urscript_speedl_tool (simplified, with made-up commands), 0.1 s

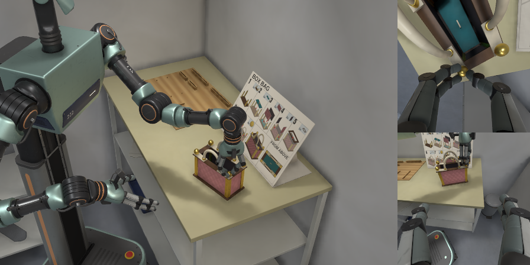R -172 1035 998, 72 50 49, 56 0 -83, 126, tips 0 -75 146, 12 74 147, -12 74 147. L 127 1110 1172, 0 100 -1, 99 0 16, 6, tips 0 12 144, 12 -13 146, -12 -11 146. Base. Camera 1251, 1 62 78, 100 -1 0

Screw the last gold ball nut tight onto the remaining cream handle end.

right: speedl(in_tool([0.000, 0.000, 0.000, 0.00, 0.00, 0.00]), a=5)
right: rq_move(0)
right: set_thumb([0.000, 0.000, 0.000])
right: set_index([0.000, 0.000, 0.000])
right: set_middle([0.000, 0.000, 0.000])
left: speedl(in_tool([0.000, 0.000, 0.000, 0.00, 0.00, 0.00]), a=5)
left: rq_move(255)
left: set_thumb([0.000, 0.000, 0.000])
left: set_index([0.000, 0.000, 0.000])
left: set_middle([0.000, 0.000, 0.000])
set_base([0.000, 0.000, 0.00])
